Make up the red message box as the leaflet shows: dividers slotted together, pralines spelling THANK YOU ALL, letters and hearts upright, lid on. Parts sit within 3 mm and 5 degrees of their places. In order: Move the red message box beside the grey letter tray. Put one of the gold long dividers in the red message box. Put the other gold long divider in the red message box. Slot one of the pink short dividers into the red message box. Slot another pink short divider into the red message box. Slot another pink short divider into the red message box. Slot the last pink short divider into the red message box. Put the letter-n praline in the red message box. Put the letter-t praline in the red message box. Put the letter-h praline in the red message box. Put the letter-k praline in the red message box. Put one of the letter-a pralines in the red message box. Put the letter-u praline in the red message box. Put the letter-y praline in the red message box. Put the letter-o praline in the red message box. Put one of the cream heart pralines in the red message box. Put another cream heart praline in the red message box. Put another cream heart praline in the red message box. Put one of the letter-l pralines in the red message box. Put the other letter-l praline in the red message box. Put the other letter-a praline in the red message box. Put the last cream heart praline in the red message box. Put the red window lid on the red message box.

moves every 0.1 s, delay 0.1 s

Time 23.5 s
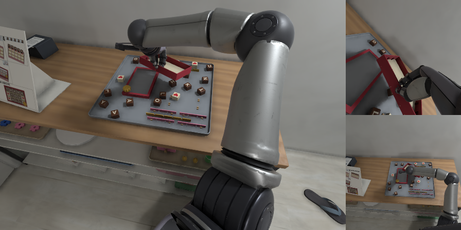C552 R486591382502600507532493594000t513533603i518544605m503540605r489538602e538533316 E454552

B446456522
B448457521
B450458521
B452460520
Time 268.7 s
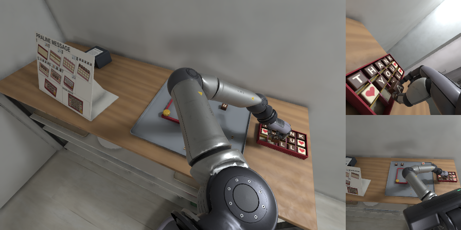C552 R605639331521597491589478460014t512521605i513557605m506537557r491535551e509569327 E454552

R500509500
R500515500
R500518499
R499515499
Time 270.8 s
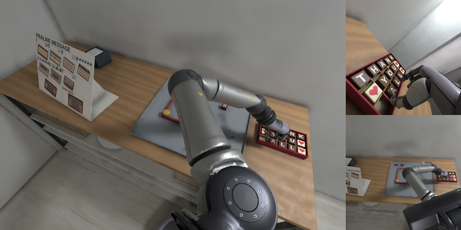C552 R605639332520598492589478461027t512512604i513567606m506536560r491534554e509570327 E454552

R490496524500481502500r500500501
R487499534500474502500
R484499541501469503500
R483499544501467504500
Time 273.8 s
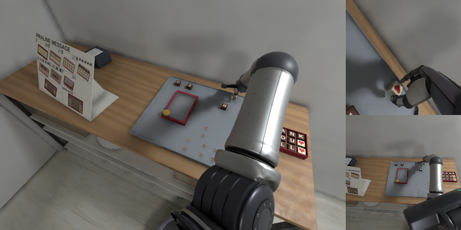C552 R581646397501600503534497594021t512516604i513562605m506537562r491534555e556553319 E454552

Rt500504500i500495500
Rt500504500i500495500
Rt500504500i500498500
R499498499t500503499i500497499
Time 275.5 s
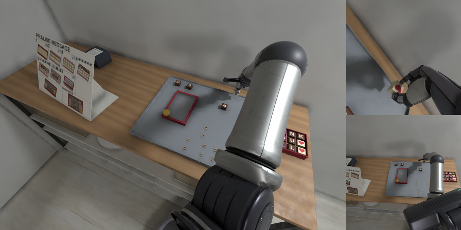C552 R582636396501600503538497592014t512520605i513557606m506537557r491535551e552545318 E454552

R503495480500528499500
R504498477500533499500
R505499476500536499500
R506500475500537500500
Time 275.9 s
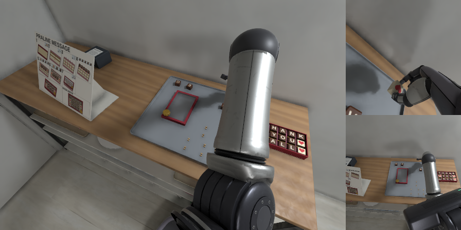C552 R583635390502600503563496577014t512520605i513557606m506537557r491535551e539542322 E454552

R506499474500537500500
R506499474500537500500
R506499474500537500500
R506499474500537500500
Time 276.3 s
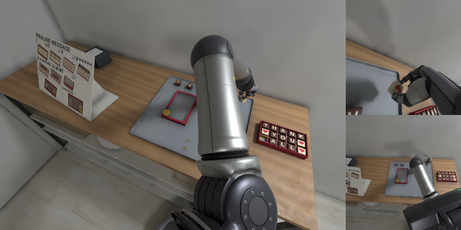C552 R586635381503600502592497540014t512520605i513557606m506537557r491535551e520548325 E454552

R507499474499537500500
R507499474499537500500
R506499475500537499500
R506499474500537499500
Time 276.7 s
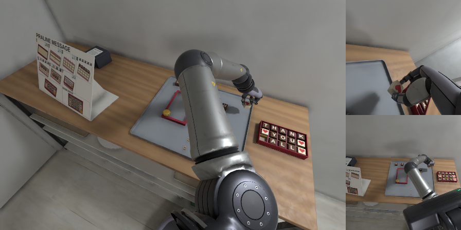C552 R588635371503600500600497494014t512520605i513557606m506537557r491535551e513557327 E454552

R506499474500537500500
R507499474500537500500
R507499474500537500500
R507499474499537500500
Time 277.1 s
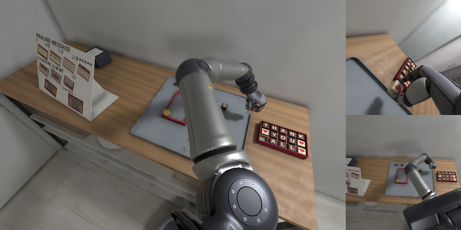C552 R591635362503600499586497450014t512520605i513557606m506537557r491535551e515563328 E454552

R506499474499537501500
R507499474500537501500
R507499474500537500500
R507499474500537500500
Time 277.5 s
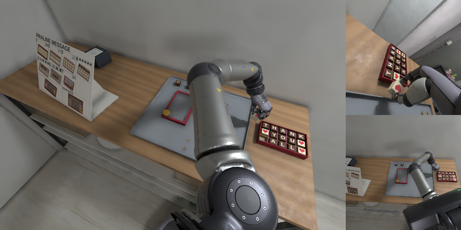C552 R593635353502600497554497416014t512520605i513557606m506537557r491535551e523566329 E454552

R506499474500537500500
R506499474500537500500
R506499474500537500500
R506499476500534501500
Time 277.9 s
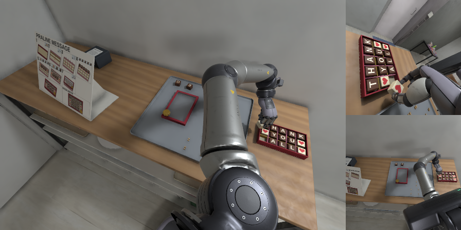C552 R596635343501600497504497400014t512520605i513557606m506537557r491535551e535567328 E454552

R505500478500530501500
R504503483500523500500
R502507487500518500500
R501509491500512500500
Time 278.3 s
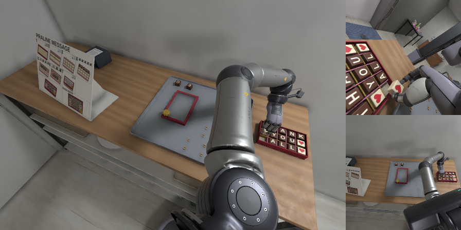C552 R597635336499600497471497404014t512520605i513557606m506537557r491535551e541567327 E454552

R500509494500508500500
R500507497
R500504498500502500500
hold
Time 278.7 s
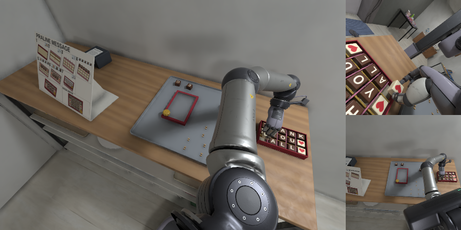C552 R598639334499600497460497409014t512520605i513557606m506537557r491535551e545568326 E454552

hold
hold
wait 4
R499503499
R499508498499501500500
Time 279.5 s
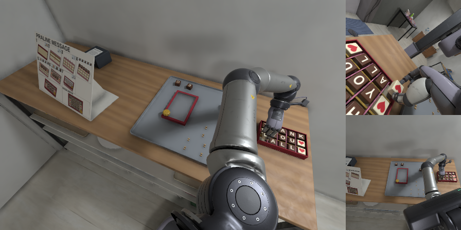C552 R598639334498600497459497409014t512520605i513557606m506537557r491535551e545568326 E454552

R500510498
R500509499
R500507499
R499506499
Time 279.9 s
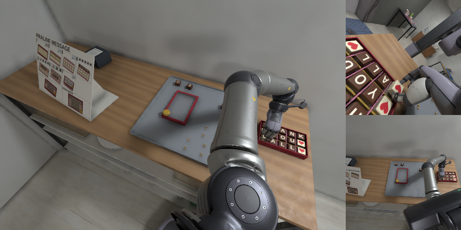C552 R598642334498600496458496409014t512520605i513557606m506537557r491535551e547570326 E454552

hold
hold
R499500500t502506499
hold
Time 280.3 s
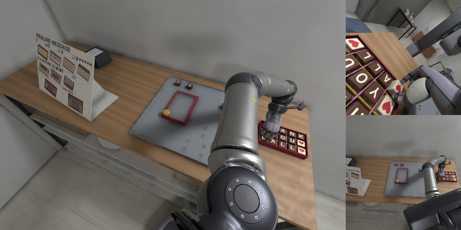C552 R598644334498600496458496409014t512520605i513557606m506537557r491535551e547571326 E454552

hold
hold
R500495499
R500490499
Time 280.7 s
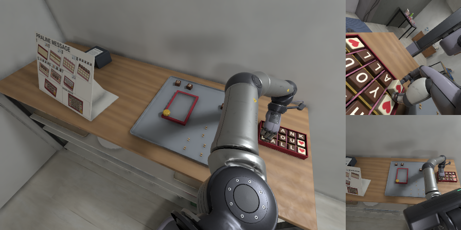C552 R598644334498600496458496409014t513520605i513557606m506537557r491535551e547571326 E454552

R499491499
hold
hold
hold
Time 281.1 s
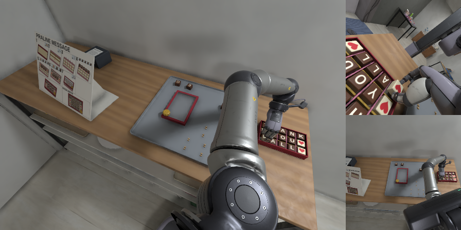C552 R598642334498600496458496409014t513520605i513557606m506537557r491535551e546570326 E454552

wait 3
R500501499503498504500
R500504499504497508500
R500506499504498508500t499505499
R500505499
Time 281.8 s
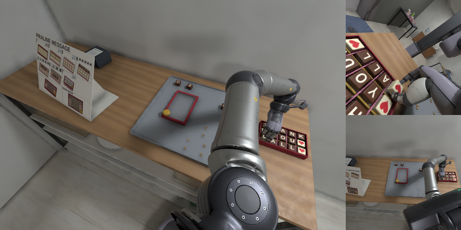C552 R598643334492600499461496408014t513520605i513557606m506537557r491535551e549570325 E454552

R500503500
R499501500
hold
R499500499
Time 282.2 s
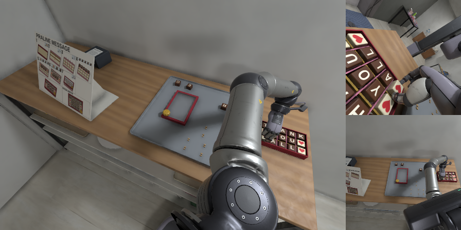C552 R598644334490600500461496408014t512520605i513557605m506537557r491535551e550570325 E454552

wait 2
R499499499t500503500i500497500
R499498499t500501500i500501500
Rt500499500i500502500
R499498500t500497500i500503500
R499494500t500496500i500504500
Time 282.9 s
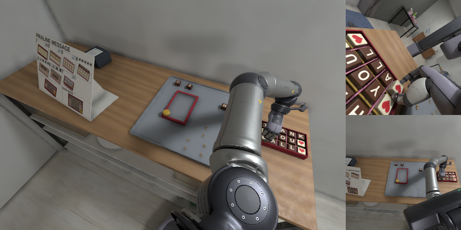C552 R598644334490600500461496408016t512519605i513558606m506537557r491535551e550570325 E454552

R499489500t500492500i500508500m500500502r500500501
R499483499t500495500m500500504r500499503
R499478499r500499504
R499481499m499500503
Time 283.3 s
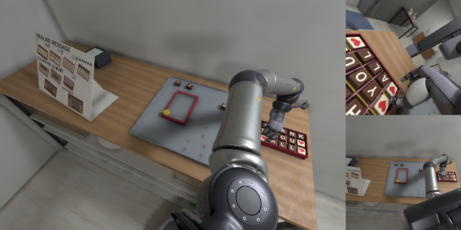C552 R598639334490600500461496408027t512512605i513566606m506537560r491534553e548568325 E454552

R499487499m499500502r500500502
hold
R499497499m500500501
hold
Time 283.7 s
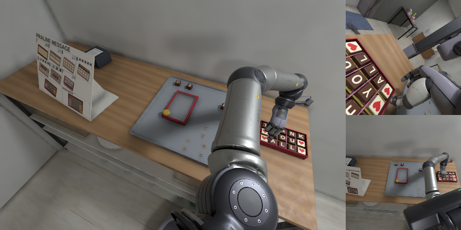C552 R598636334490600500461496408027t512512605i513567606m505537562r491534555e547567325 E454552

hold
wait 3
R489499503500494499500t501497500i500504500
R476499507500488499500
R459499513500480499500t500497500
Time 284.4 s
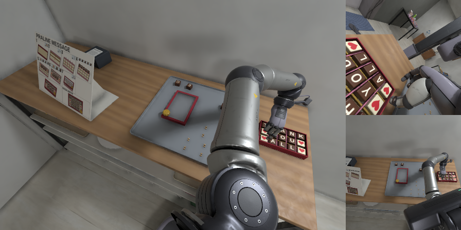C552 R596636334491600500464496407029t513511605i513568606m505537562r491534555e546566326 E454552

R447499517500474499500
R439499519500470498500
R435499520500467498500
R434499521501467498500
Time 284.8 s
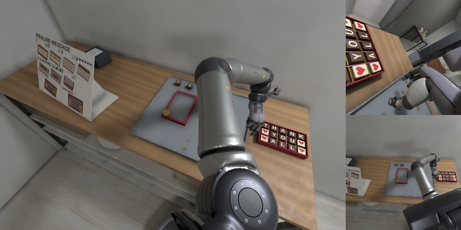C552 R578636340493600497496497400032t513509605i513570606m505537562r491534555e526562329 E454552

R433499521501467499500e434494485
R433499521501467499500e438496480
R434499520501466499500e442498476
R434499520501466499500
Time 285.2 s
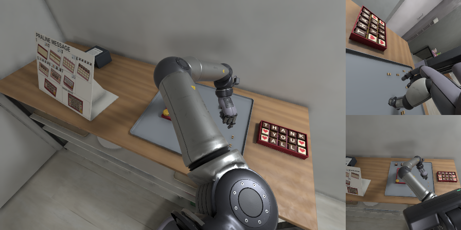C552 R554635349496600496538498407032t513509605i513570606m505537562r491534555e501559324 E454552

R434499520501467499500
R434499521502467499500
R434499521502467500500
R434499520502466500500
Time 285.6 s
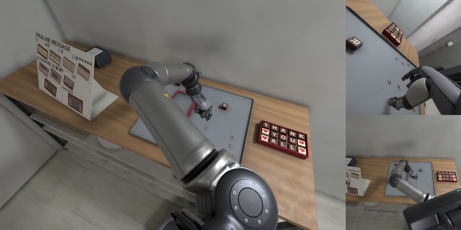C552 R530635357499600497573499431032t513509605i513570606m505537562r491534555e484558314 E454552

R435499519502467500500
R440499518502470500500
R447500516502473500500
R458500513501478500500
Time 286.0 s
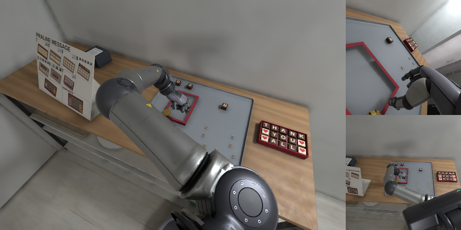C552 R507635364500600499594499466032t513509605i513570606m505537562r491534555e474559305 E454552

R468500509501484500500
R479500505501490501500
R487501503501493501500
R493501501
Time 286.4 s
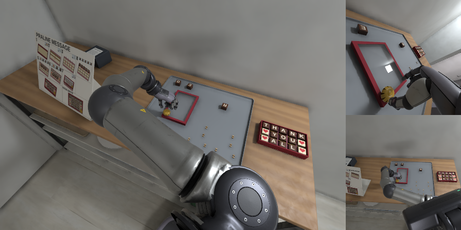C552 R496636368500600500599500486032t513509605i513570606m505537562r491534555e470560301 E454552

R496501500500498500500
R498500500
hold
hold
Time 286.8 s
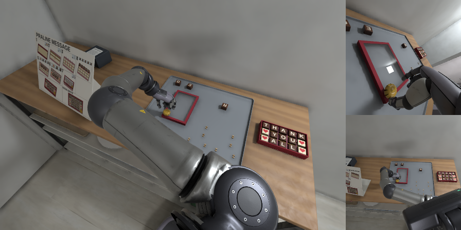C552 R495636368500600500599500487032t513509605i513570606m505537562r491534555e470561301 E454552

hold
hold
hold
R501499498
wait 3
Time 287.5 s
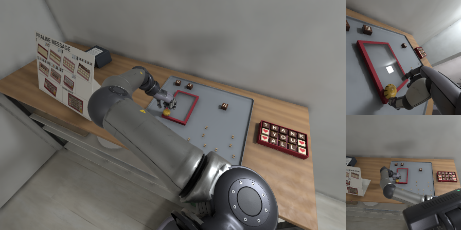C552 R495636368500600500599500487032t513509605i513570606m505537562r491534555e470561301 E454552

hold
Rt500498500i501503500m500500504
Rt500492500i503509500m499503519
Rt500486499i505512500m499522536
Rt500484498i505515498m500544537
Rt500488498i504511498m501547523
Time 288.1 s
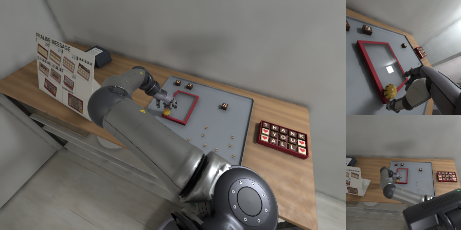C552 R495636368500600500599500487052t512499605i517581606m504547591r491534555e470561301 E454552

Rm501531506
Rm501515500
Ri501500500
hold
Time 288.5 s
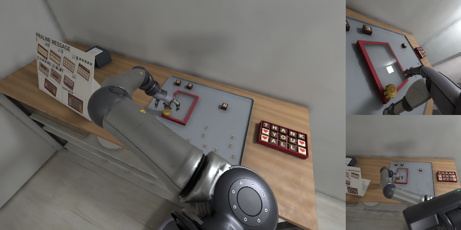C552 R495636368500600500599500487081t512490603i519590604m505588605r491534555e470561301 E454552

hold
Rm500501500
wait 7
R500501499t500501501i500499501m500499500
R500512498t500515502i500487501m500491500
R500523498t500517501i500484501m500488500
R500523498m500488500
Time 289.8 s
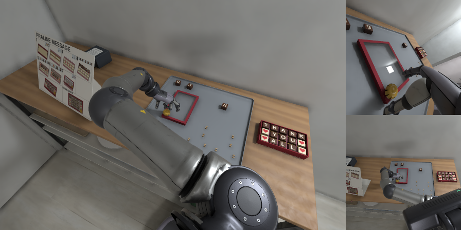C552 R495639368500600500599500487073t512497605i520581606m505585605r491534555e470562302 E454552

R499515499t500504500m500488500
Rt500503500i500496500m500495500
Rm500495500
Rt500507500i500498500m500501500
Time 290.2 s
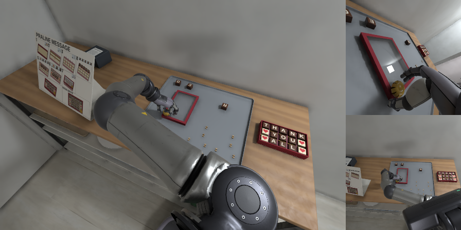C552 R495644368500600500599500487053t512507605i520572605m505573605r491534555e471566303 E454552

Rt500501500i500499500m500498500
hold
R500499499t500503500i500495500m500496500
R500500499t500504500i500495500m500495500
Ri500495500m500495500
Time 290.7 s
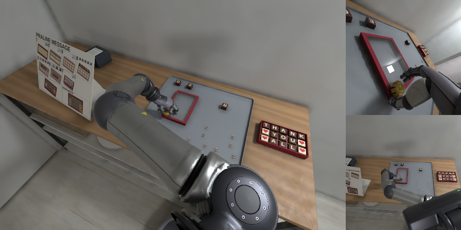C552 R495644368500600500599500487048t512509605i520569605m505570605r491534555e471566303 E454552

Rt500504500i500495500m500495500
Rt500504500i500495500m500495500
Rt500504500i500495500m500495500
Rt500504500i500495500m500495500
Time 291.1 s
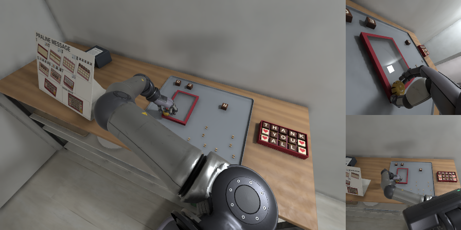C552 R495645368500600500599500487036t513515605i520563605m505564605r491534555e471566303 E454552

Rt500504500i500495500m500495500
Rt500501500i500499500m500499500
Rt501510498i499496499m500496498
Rt502520495i499492498m500492497r500500498
Rt502527492i498488497m499488496
R500497499t502525492r500500498
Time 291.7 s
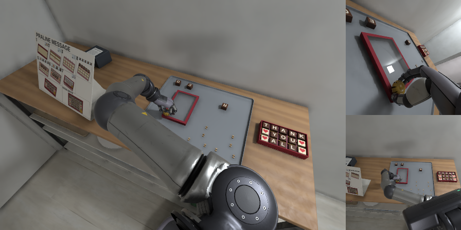C552 R495645368500600500599500487029t513518604i520559605m505560605r491534554e471566303 E454552

R500493499t502525492i498486496m500487495r500500498
R500487498r500500498
R501478498r500500498
R502471498500499500500
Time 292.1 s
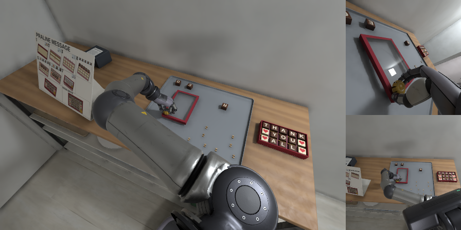C552 R495642368500600500599500487028t513519604i520559605m505560605r491534552e471565302 E454552

R502477498r500500498e497489494
hold
hold
Rr500501498
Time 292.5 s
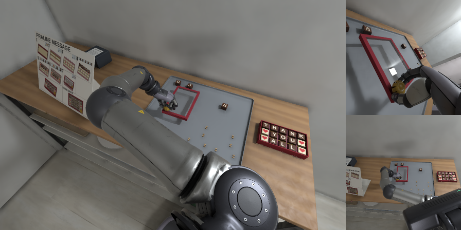C552 R496635368500600500599500488028t513519604i520559605m505559605r491534549e470561300 E454552

hold
R501497498
R509490495500497500500
R519483492501494500500r500501499
R534485487501488500500
